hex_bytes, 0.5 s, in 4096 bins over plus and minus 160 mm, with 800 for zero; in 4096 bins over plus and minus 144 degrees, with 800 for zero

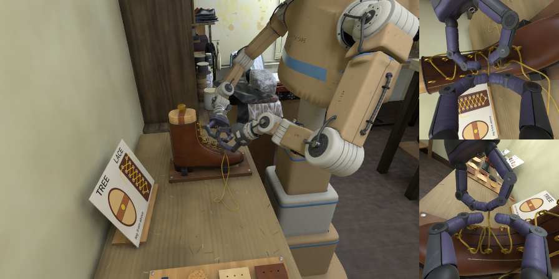R 13 489 810, -7 26 -96, -86 -50 -7, 16, tips 0 -17 130, 0 16 131. L 12 492 797, -71 54 46, 54 83 -15, 0, tips 0 7 131, 0 -7 131. Base. Camera 642, -2 51 86, 100 5 0

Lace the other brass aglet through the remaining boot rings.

7E2806844800800800DE78008008008008008008017FF7FE8048017FFFF580082A8158007BF82E800800800
